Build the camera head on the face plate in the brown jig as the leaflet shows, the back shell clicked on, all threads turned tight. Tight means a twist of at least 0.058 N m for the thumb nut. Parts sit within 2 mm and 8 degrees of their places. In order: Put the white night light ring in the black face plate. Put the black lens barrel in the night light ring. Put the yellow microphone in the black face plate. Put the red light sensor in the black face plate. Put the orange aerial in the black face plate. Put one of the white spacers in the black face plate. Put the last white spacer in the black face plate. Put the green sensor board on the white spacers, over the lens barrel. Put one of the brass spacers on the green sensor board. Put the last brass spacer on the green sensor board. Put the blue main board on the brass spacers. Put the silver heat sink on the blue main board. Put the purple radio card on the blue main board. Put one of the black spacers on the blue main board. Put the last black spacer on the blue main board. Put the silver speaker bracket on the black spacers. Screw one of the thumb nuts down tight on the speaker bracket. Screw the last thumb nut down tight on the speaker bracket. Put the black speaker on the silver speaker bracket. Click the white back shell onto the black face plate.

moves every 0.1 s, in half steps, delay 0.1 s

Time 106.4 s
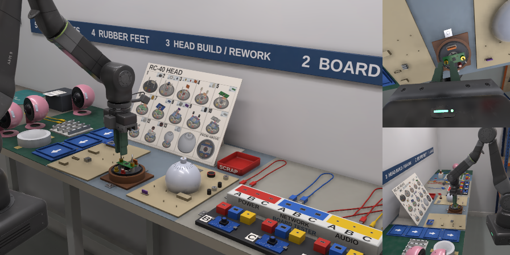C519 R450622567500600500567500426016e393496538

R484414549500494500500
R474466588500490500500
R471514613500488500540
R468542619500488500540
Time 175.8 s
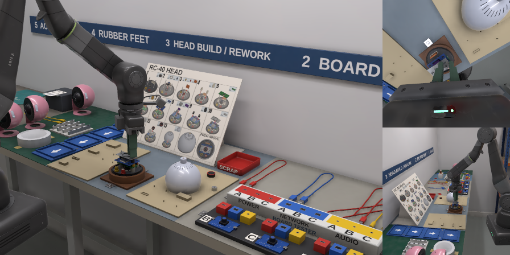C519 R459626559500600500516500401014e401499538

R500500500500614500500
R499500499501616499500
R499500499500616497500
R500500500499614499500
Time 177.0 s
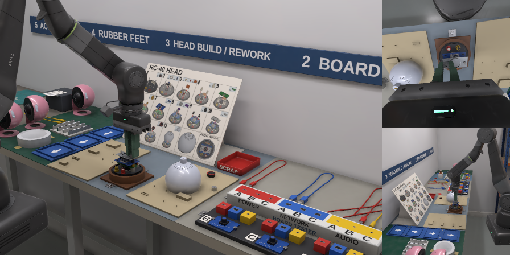C519 R459626559500600501427499568014e401498537

R497500500499504499500
hold
R499500499
R499500499500498500510
R500500500500500500507
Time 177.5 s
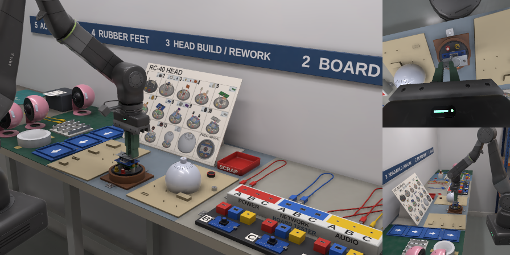C519 R459626559500600500428500569014e401498538

R500500500500500500500
hold
R497498500500492500500
R497498500500452500500
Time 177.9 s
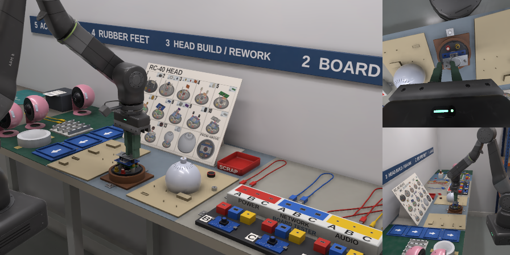C519 R459626559500600500426500567021e401499538

R499498499500408500500
R499500499500390500500
R499500499500388500500
R497498500500386500500
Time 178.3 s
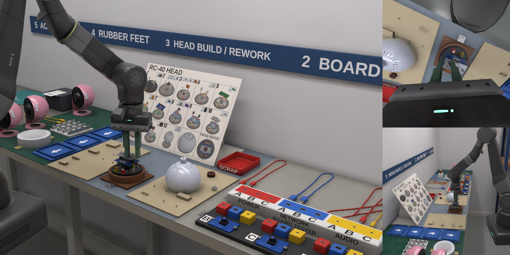C519 R459626559500600500400500497021e401499538

R497498500500386500500
R497498500500386500500
R499500499500386500500
R499500499500386500500
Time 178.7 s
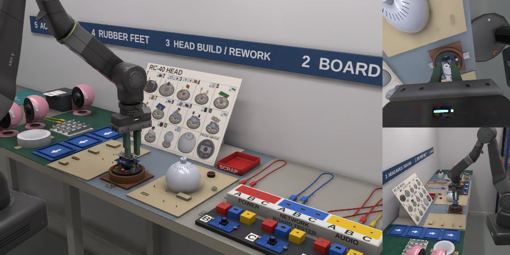C519 R459626559500600500439500421021e401498538

R499498499500388500500
R499498501500388500500
R499498501500386500500
R499498499500386500500
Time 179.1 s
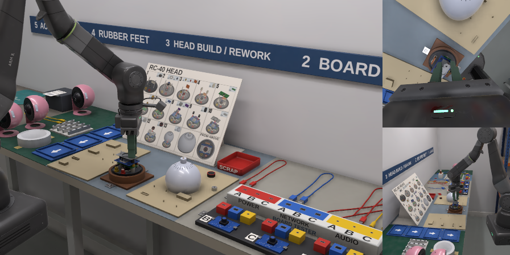C519 R459626559500600500521500402021e401498538

R499498499500386500500
R497500500500386500500
R497500500500386500500
R499498499500388500500
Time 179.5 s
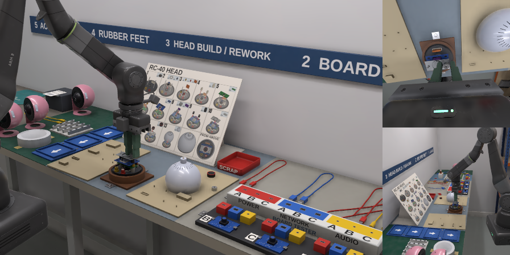C519 R459626559500600500588500453021e401498538

R499498499500388500500
R499498499500386500500
R499498499500386500500
R500500500500386500500
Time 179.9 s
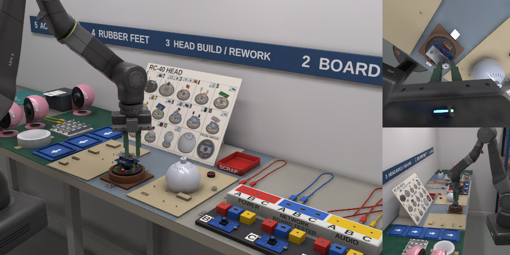C519 R459626558499600500593501537021e401498538

R499500501501386499500
R497498500501386499500
R497498500500394500489
R499498499500436500500
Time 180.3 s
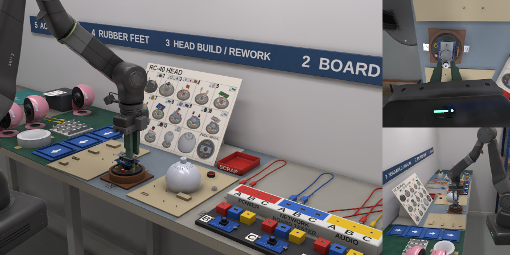C519 R459626559500600500533500594021e401499538

R499498499500478500500
hold
R499500501500508500500
R499500501499550499500
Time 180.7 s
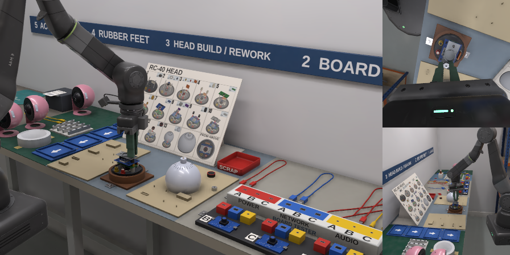C519 R459626559499600500526500597014e401499538

R499500499499592499500
R499500499501610499500
R499500499501614499500
R500500500500614500500
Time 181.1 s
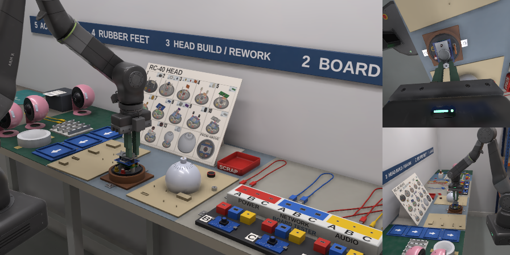C519 R459626558500600500586500551014e401498538

R499500501500614500500
R499500501500614500500
R500500500500612500500
R500500500500612500500
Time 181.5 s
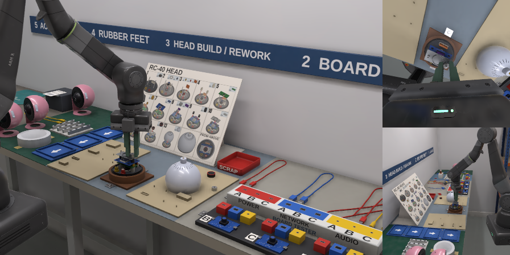C519 R459626559500600500594500467014e401499538

R500500500500614500500
R500500500500614500500
R500500500500614497500
R500500500500614497500
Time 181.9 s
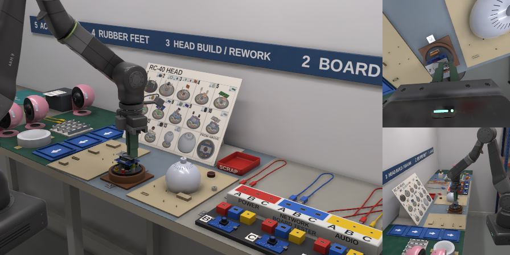C519 R459626559500600500535500406014e401498538

R500500500500614500500
R500500500500614500500
R499500499500614500500
R499500499501614499500
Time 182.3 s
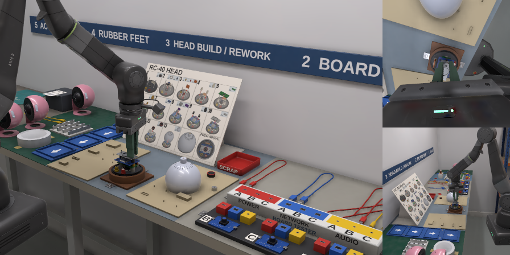C519 R459626559499600500450500413014e401499538

R499500499499614499500
R500500500499612499500
R500500500500612500500
R499500499501614499500
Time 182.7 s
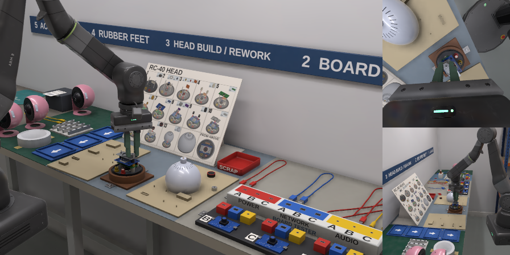C519 R459626559500600500402499482014e401499538

R499500499501614499500
R499500499500614500500
R499500499500606500500
R499500499499564499500
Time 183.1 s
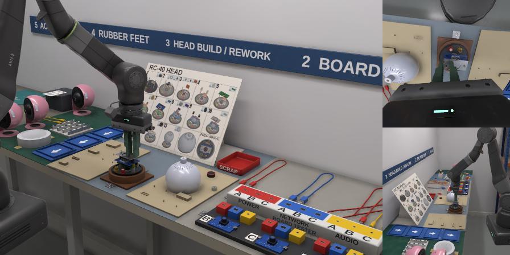C519 R459626559500600500422500562014e401498538

R497500500499522499500
R499500499500504500500
R499500499
hold
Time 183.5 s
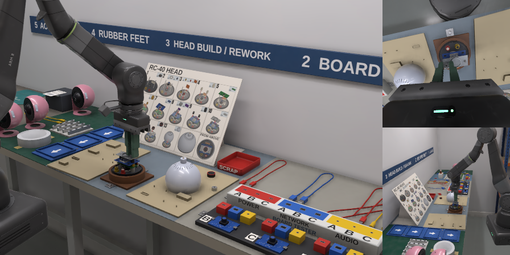C519 R459626559500600500428500569014e401498538

R497500500500500500510
R499500499500500500507
hold
hold
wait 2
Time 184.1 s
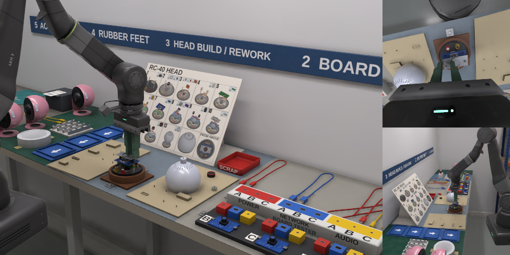C519 R459626558500600500428500569024e401499538

R499498501500492500500
R499498501500452500500
R497498500500408500500
R499498499500390500500
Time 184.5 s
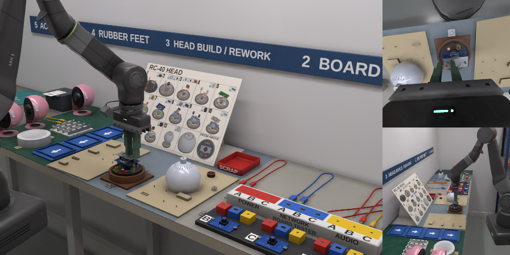C519 R459626559500600500413500549021e401499538

R499498499500386500500
R497500500500386500500
R497500500501388499500
R499498499501388499500
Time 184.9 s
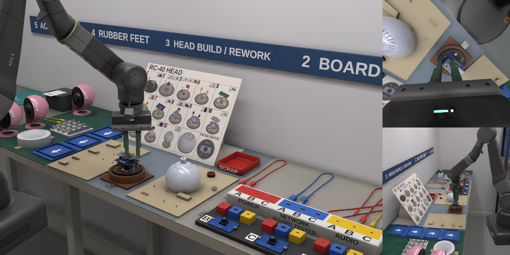C519 R459626559500600500407500465021e401498538

R499498499500386500500
R497500500499386501500
R499500501500386500500
R500498500500386500500
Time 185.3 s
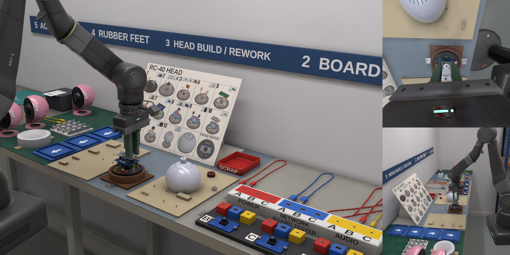C519 R459626559500600500467500406021e401499538

R499498499500386500500
R497498500500386500500
R497498500500388500500
R499498499500388500500
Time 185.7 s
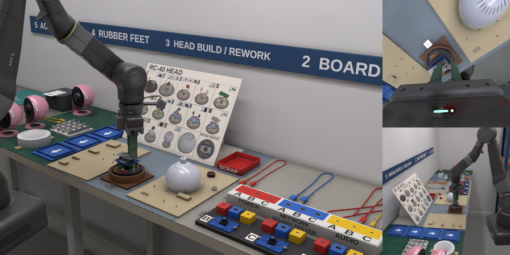C519 R459626559500600500551500414021e401498538

R499500499500386500500
R499500499500386500500
R497498500500386500500
R497498500500386500500
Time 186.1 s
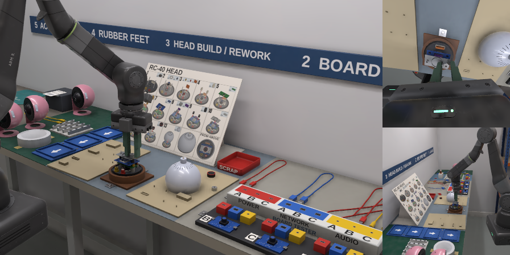C519 R459626559500600500599500484021e401499538

R500498500500386500500
R500498500500386500500
R499498499501388499500
R497500500501388499500
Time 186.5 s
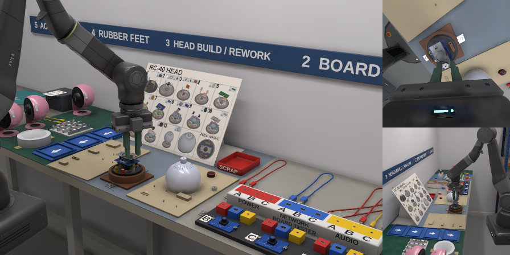C519 R459626559500600500576500565021e401498538

R497500500500394500489
R499498499500434500500
R499498499500478500500
hold
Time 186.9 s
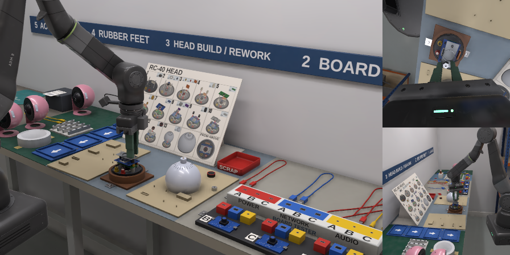C519 R459626559500600500524500597014e401498538

R497500500500508500500
R497500500500548500500
R499500499500592500500
R499500499500610500500
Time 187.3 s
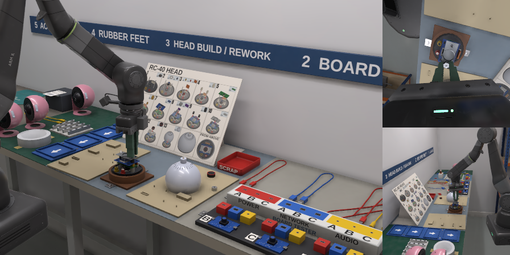C519 R459626559500600500548500588014e401498538

R500500500500614500500
R499500501500614500500
R499500501500614500500
R500500500500614500500
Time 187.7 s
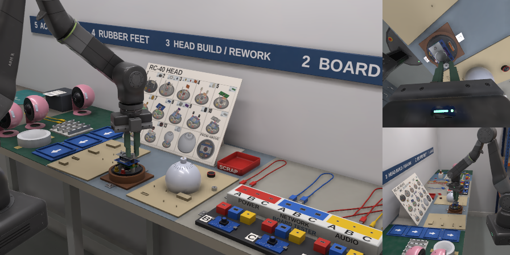C519 R459626558500600500598500520014e401498538

R500500500500614500500
R500500500499614499500
R499500501499612499500
R500500500500612500500
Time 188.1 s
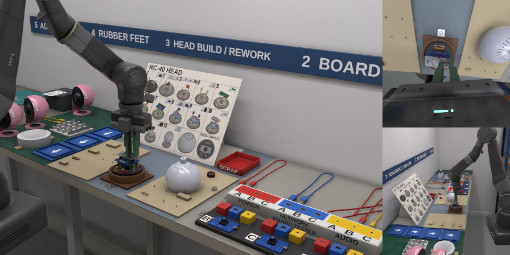C519 R459626558500600500578500438014e401498538

R500500500501614499500
R500500500501614499500
R500500500500614500500
R500500500500614500500
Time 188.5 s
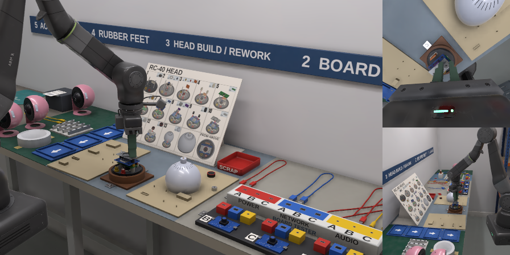C519 R459626559500600500503500400014e401499538

R500500500499614499500
R500500500499614499500
R499500499501612499500
R499500499501612499500
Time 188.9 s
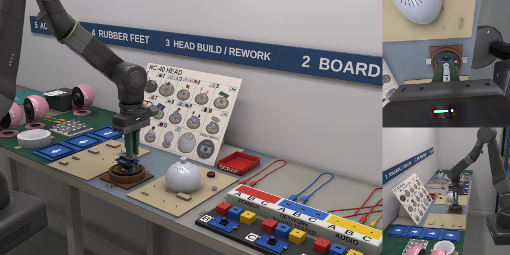C519 R459626559499600500425499434014e401498538

R500500500500614500500
R500500500500614500500
R499500499499614499500
R499500499499614499500
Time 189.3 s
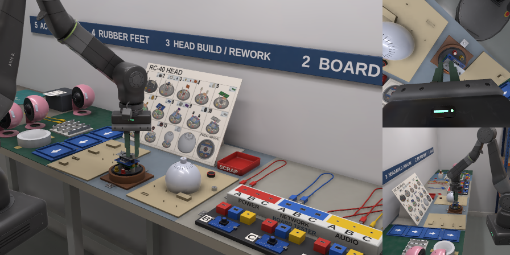C519 R459626559500600500401500514014e401499538

R499500499500606500500
R499500499500564500500
R499500499500522500500
hold
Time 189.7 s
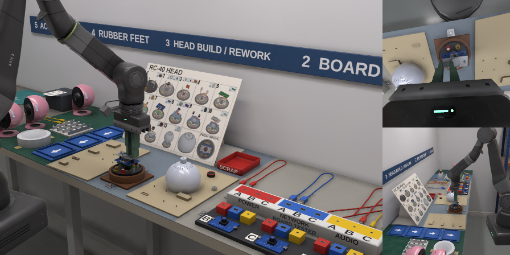C519 R459626559499600500427500569014e401499538

hold
R497500500499500499510
R497500500499500499507
hold
